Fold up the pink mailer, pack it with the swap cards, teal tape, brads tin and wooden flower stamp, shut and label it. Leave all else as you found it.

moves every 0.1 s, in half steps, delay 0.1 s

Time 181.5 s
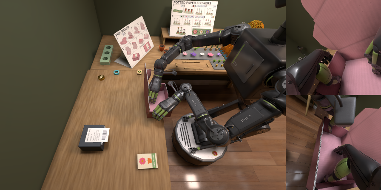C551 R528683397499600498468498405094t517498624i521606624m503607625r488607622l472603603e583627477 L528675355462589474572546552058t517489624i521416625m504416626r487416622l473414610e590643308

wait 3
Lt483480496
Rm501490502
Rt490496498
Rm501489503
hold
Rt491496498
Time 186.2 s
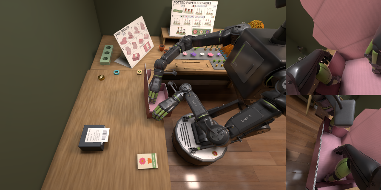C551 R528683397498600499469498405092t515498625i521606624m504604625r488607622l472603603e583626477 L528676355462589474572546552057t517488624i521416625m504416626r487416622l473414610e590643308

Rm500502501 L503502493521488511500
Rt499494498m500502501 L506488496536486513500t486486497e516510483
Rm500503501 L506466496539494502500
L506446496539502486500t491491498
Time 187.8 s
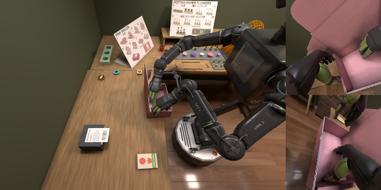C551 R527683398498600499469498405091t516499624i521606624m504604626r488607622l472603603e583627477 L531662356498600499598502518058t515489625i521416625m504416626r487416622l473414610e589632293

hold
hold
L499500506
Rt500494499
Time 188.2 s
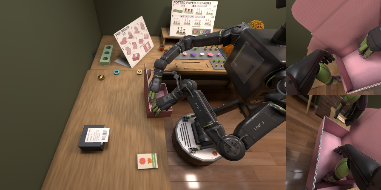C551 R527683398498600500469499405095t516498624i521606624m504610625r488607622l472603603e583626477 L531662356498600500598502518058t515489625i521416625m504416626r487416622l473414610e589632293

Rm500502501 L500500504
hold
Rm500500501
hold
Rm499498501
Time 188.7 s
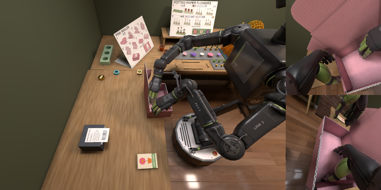C551 R527683398498600499469499405095t517498624i521606624m504610625r488607622l472603603e583626477 L531662356498600500598502518058t515489625i521416625m504416626r487416622l473414610e589632293

hold
Rm499497501
Rm499496501
hold
Rm499495501
Rm499494501
hold
Rm500493502
hold
Rm500492502
hold
Rm500491502
Rm500490502
hold
Rt499495499m499489502
hold
Rm499488502
Rm500488502
Rt499495499m500487502
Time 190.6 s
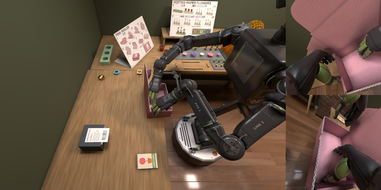C551 R527683397499600499470499405095t516497624i521606624m504609625r488607622l472603603e583626477 L531662356498600500598502518058t515489625i521416625m504416626r487416622l473414610e589632293

hold
Rm500489503
hold
Rt498499500
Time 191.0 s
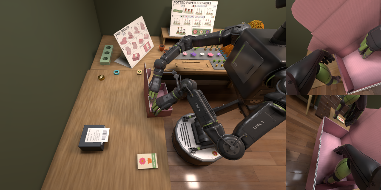C551 R527683398498600498469497405096t517492623i521606624m503605625r488607622l472603603e584627477 L531662356498600500598502518058t515489625i521416625m504416626r487416622l473414610e589632293

Rt497500500m501491503
hold
Rm501492503 L500506504
Rt497501500 L501512507
Rt496501500m501493502 L501516507
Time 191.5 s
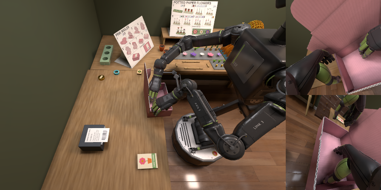C551 R527683398498600497469497405096t517492623i521606624m504605626r488607622l472603603e584627478 L531663357498600500598502518058t515489625i521416625m504416626r487416622l473414610e589632294

L501516503
L499516502
Rm501494502 L500522500500498500500
L500528500t501500500
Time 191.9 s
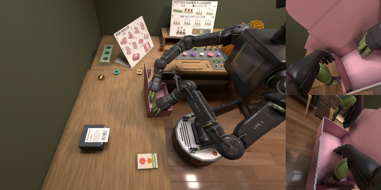C551 R527683398498600497469497405096t516492623i521606624m503605626r488607622l472603603e584627478 L531665357498600500598502518059t514490624i521416625m504416626r487416622l473414610e590633294

Rt496500499 L503534499e506506496
Rm502494501 L503534499
hold
Li500501500
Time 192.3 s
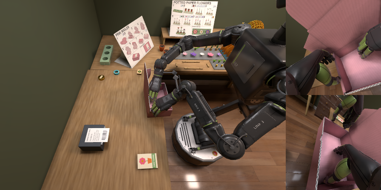C551 R528683398498600498469497405096t516493623i521606624m503605625r488607622l472603603e584627477 L531665357498600501598502519059t514491624i521416625m504416626r487416622l473414610e590633294

Lt502498501
Rm503495502
hold
Li501501500
Rm503496502 Lt503497501
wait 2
Rm503496502
hold
Rm504497502 Li500501500
Lt503497500
Lt503496500
hold
Li499501501
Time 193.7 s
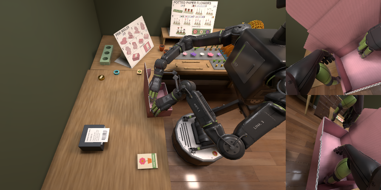C551 R527683398497600498468497405096t516493623i521606624m504606626r488607622l472603603e584627478 L531665357498600501598501519059t515491624i521416625m504416626r487416622l473414610e590633294

Lt503496501
Rm503498501
Li500502500
Lt504496501
hold
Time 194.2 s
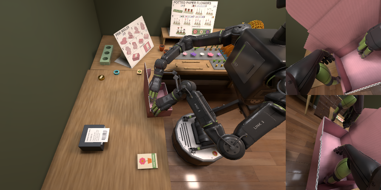C551 R527683398497600498468497405096t516494623i521606624m504606625r488607622l472603603e584627478 L531665357498600501598502518059t514490624i521417626m504416626r487416622l473414610e590633294

Lt504495501
Rt496499499m504498501
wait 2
Lt504495500i500502499
hold
Rm503499502
hold
Lt504495501
Li499501501
Li499500501
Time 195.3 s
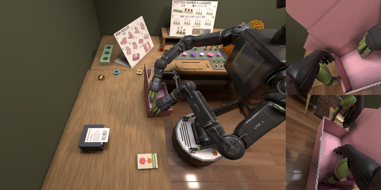C551 R527683398497600498468497405096t516494623i521606624m504606625r488607622l472603603e584627478 L531665357499600501598501518058t515490624i521418625m504416626r487416622l473414610e590633294

hold
Lt505494500
hold
Rm504500501
Li500499500
hold
Rt495499499
L501526498
L501506498t505495501
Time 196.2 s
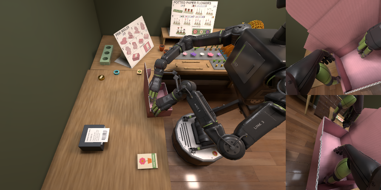C551 R527683398497600498468497405096t516494623i521606624m504606625r488607622l472603603e584627478 L531665357498600501598501518058t515489624i521417625m504416626r487416622l473414610e590633294

L500482489499500502500t502492501i500505500m500505500r500505500l500503500
L499460462507502503500t499495500i500505500
Rm503501501 L494448434514504502500i500505500m500505500r500505500l499503500
Rm502501501 L473450416521506503500t498498499i500501500m500501500r500503500l499504500
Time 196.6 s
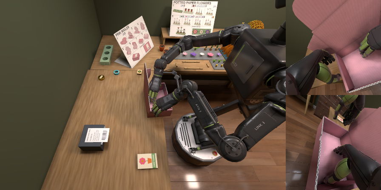C551 R527683398498600498468497405096t517493623i521606624m505606625r488607622l472603603e584627478 L531661354498600503598501517048t517483625i521420626m504420626r488420622l473417610e591631290

L448456420523506501500t500486497i500507499m500503499
L427466446523506501500t500499500i500502500m500501500
Rm502502501 L433476484521506503500t500504501m500502500e493484497
L473488521513502501500
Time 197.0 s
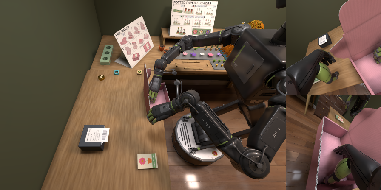C551 R527683398497600498468497405096t516493623i521606624m505606625r488607622l472603603e584627478 L522652339498598519599500513036t516475623i521425625m504423625r488423622l472421610e598625279

L518496545508500501500
Rm501502501 L550500546513500501500
L562500538517500501500
Rm501503501 L557502545520500500500i500502500
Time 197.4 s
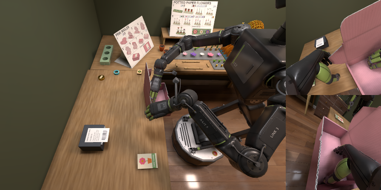C551 R527683398498600498468497405096t516493623i521606624m505605625r488607622l472603603e584627478 L523650345497596528599500512044t515482625i521422626m504424625r488423622l472421610e598626279

L542502560522500499500
L520502574522502499500i501505500
L507500573518502499500i501505499
Rm501504501 L522498553506502501500
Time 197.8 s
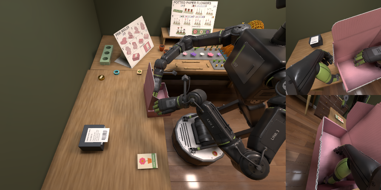C551 R527683398498600498468497405096t516493623i521606624m504605625r488607622l472603603e584627478 L532650358497590544599498512044t515482625i520422626m504424625r488423622l472421610e600632282

L545498531496500500500i501503499
L564498513485500500500i501501500e500496496
Rm501504500 L562498503481500498500
L536498498487500499500i500499501
